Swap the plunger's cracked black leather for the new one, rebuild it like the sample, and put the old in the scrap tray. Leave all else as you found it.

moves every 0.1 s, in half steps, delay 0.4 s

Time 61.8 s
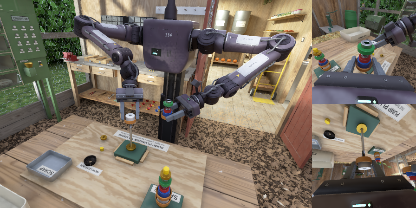C526 R480584387509570430599500513048e413502472 L513576387410534472470500595048e634511431

R500552504
R500568504
R500578502
R500580502
R500568504e516534486
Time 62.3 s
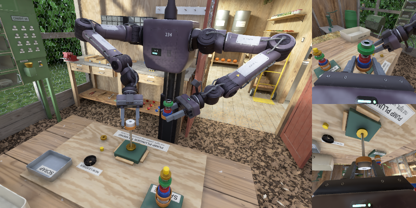C526 R479591387509570429599500513048e413505471 L513576387410534472470500595048e634511431

R500552504
R500536502
R500524502500500500514
R500510502
hold
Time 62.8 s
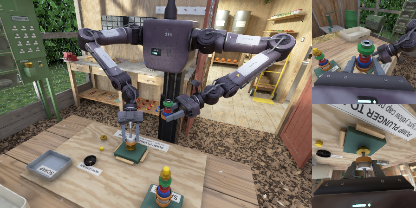C526 R479612387509570429599500513048e417516467 L513576387410534472470500595048e634511431

hold
hold
hold
R500498504
R500494508
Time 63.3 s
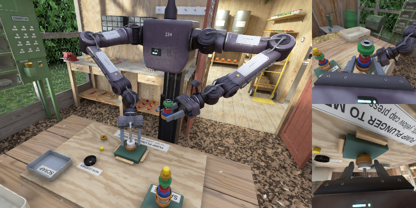C526 R479616387509570429599500513062e418520466 L513576387410534472470500595048e634511431

R498486514
R495474524 L494498504
R491466536502500500482 L484500504
R479470544512500500500 L470500503
R463478545522500503500 L458502503
R451494539528500505500 L442506503
R445508529532502505500e494472506 L430506504
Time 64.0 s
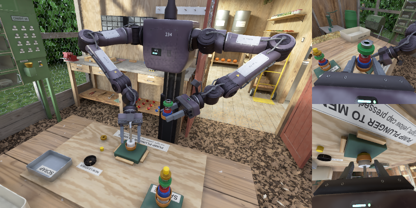C526 R479612391509570430599500513062e414516470 L512576387410534472470500595048e634512430

R443514523536502505500 L426506504e455552455
R445514523536500505500 L424506504
R447514521536500505500 L430506504
R445514523536500505500 L440508505
R445512523534500505500 L450508503
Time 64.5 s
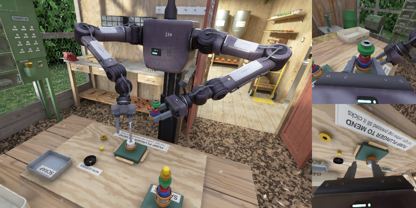C526 R468610400507583445599500513044e410510474 L499578388410534472470500595048e628522423

R445512523534500505500 L462508503
R449512521532500505500 L474506503
R456510519530500505500 L484504504500500498500
R472506513522500505500
R484502510512500502500
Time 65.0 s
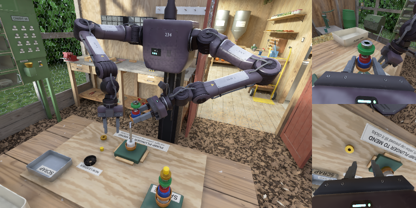C526 R453614406503597476599500513044e412506472 L480580388410534472470500595048e615534414

R492500508
R498498504502500500500
hold
R502500500
hold
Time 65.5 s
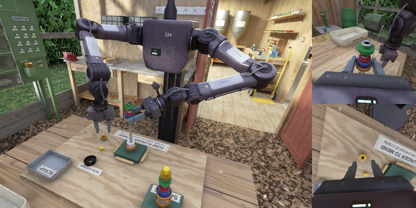C526 R442616410500600500599500513044e416506468 L476581388411535472470500595048e612537412

hold
hold
hold
R502498500 L502500500
hold
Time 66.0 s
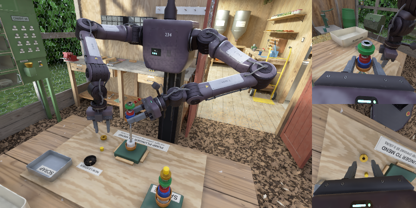C526 R442616411500600500599500513044e416506467 L476581388411535472470500595048e612537412

R502498500
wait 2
L504500502500500502500
L504502500500500504500
L502510500
L500518502
L502522502
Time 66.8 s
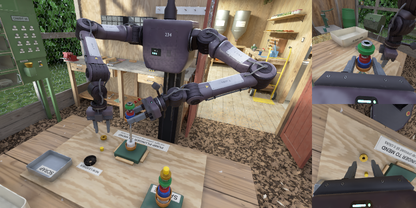C526 R442616410500600500599499513044e417506467 L476581388411535472470500595048e612537412

L502522502
L502522502
L502522502
L502522502
L502522502
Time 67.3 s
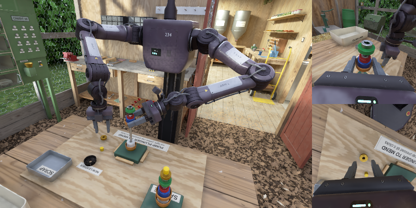C526 R442616410500600500599500513044e417506467 L476586388410533472470499595048e611539412

L502524502
R502502502 L502524502e490506496
R502510502500500502500 L502522502
R502522504 L502522500
R502536506 L502522502
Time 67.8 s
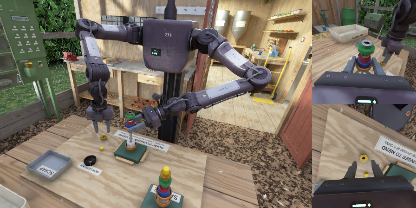C526 R442616410500600500599500513044e417506467 L476593388410533472470500595048e610542413

R500544506 L502524502
R500538504 L502524502
R500526502 L502524500
R502512502 L502530502
L502536502
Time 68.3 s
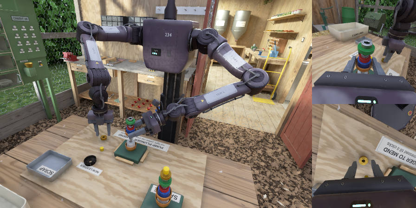C526 R442623411500600500599500513044e417509466 L476599388410533472470499595048e608544413

L502528502
L502518502
L502510502
L502502502
hold
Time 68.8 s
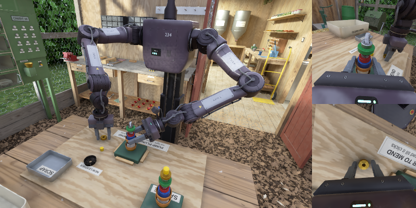C526 R442628411500600500599500513044e418513465 L476608388410533472470499595048e605549414

R500500502500500500476 L502498502500500500522
hold
hold
hold
hold
hold
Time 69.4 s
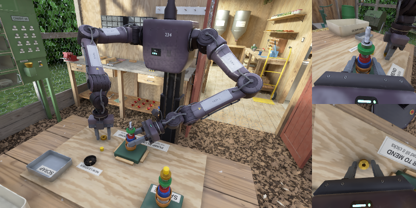C526 R441628411500600500599500513044e418513465 L476610388410534472470499595048e604549414

R502496500 L504500502
R502490500 L512496504
R502482500 L524490509
R502466502 L544482515
R502448502e494464506 L562476519
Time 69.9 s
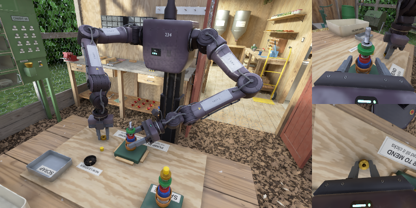C526 R441628411500600500599500513029e418513465 L476610388410533472470499595070e605549414

R502430502 L570474522
R502416502 L571474524
R502408502 L571472524
R502402502500498500500 L571472524
R506400500500496500500 L570472522
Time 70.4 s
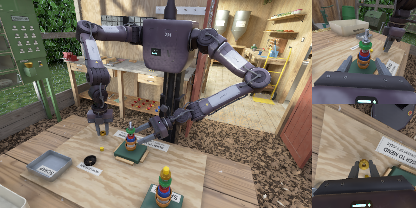C526 R442619411500600500599500513029e417508467 L487606392410534472470499595070e612544416

R510402496500494500500 L564476522
R526418487500484500500 L548482517
R543436477500472500500e537460479 L530488511
R551458471502468502500 L514494504
R555476469500466500500
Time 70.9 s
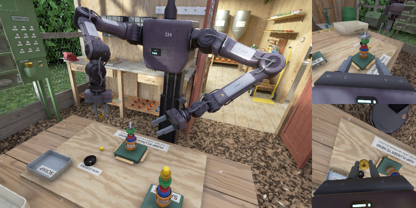C526 R442592411500600499599500515029e414493472 L506598398410534472470499595070e627529423

R555490471500466500500
R553496471498466500500
R553500471498466500500
R555502471500466500500
R557502469500468500500
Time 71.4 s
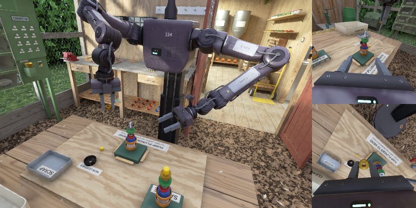C526 R455579403500600500591500541029e423484467 L512596399410533472470499595070e631522427

R559504469500472500500
R555506473498482500500
R547508477498490500500
R530506485
R516504492
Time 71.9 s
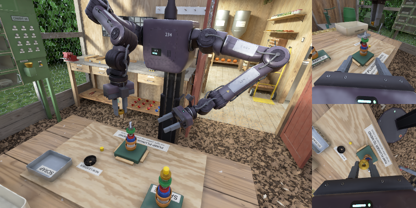C526 R470580394499600500573500568029e437484458 L512596399410533472470499595070e631523427

R506500498
hold
hold
hold
hold
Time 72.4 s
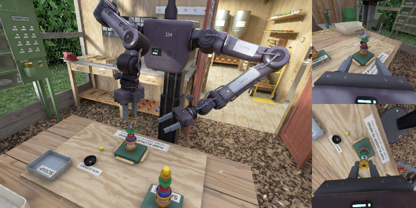C526 R480582389499600499569501573029e447487453 L512596399410533472470499595070e631523427

R496498504
L498500504
hold
hold
hold
R500504504502500498500
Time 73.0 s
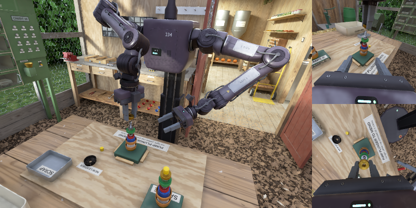C526 R479582389499600499569501573029e447487453 L512596399410533472470499595070e630523427

R500508504
R500512502 L500498502
R500514502
R500514502
R500516502
R500518504
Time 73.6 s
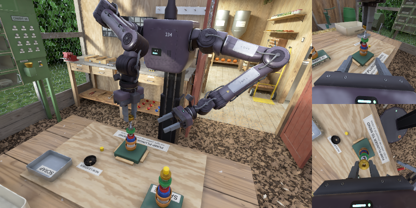C526 R479583389500600500569500573029e447488453 L512596400410533472470499595070e630523426

R500520504
R500518502
R498514502500508500500
R498508504500544500500
R500502504500582500500
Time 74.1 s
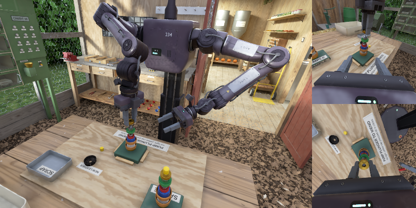C526 R479588389500600500569500573029e447490452 L512596399410533472470499595070e630523427

R498502504500600500500
R498502504500604500500
R498502504500602500500e494514500
R498502504500602500500e498506500
R498502504500604500500e500502500
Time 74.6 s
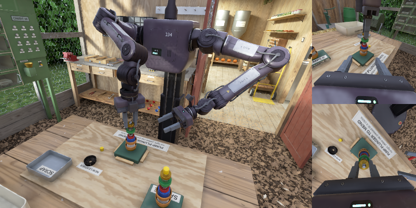C526 R479591389500600500593500538029e446495451 L512596399410533472470499595070e630523427

R498502504500604500500e498504500
R498502504500602500500e498504500
R498502504500604500500e500502500
R498502504500604500500e500502500
R498502506500602500500e500500500
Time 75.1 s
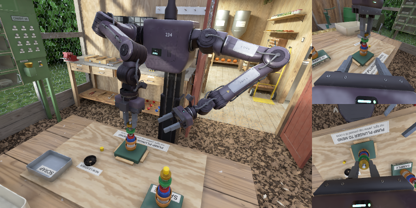C526 R479591389500600500583500444029e444498451 L512596399410533472470499595070e630523427

R498502506500604500500e500500500
R498502506500604500500e498506500
R498502506500602500500e500502500
R498502506500602500500e506496498
R498502506500604500500e504500498
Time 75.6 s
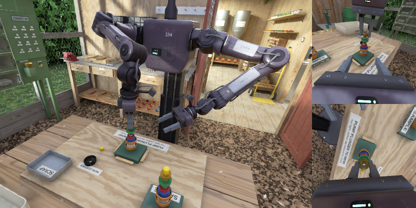C526 R479591389500600499500499400029e444498451 L512596399410533472470499595070e630523427

R498502506500604500500e502504498
R498502506500602500500e502506498
R498502506500596500511e502506498
R498502506500566500500
R498502506500524500500
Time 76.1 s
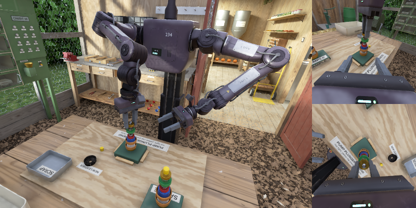C526 R479591389500600500417499445029e444498451 L512596399410533472470499595070e630523427

R498502506500466500500
R498502506500416500500e512474500
R500496502500394500500
R502496502500390500500
R502498502500390500500
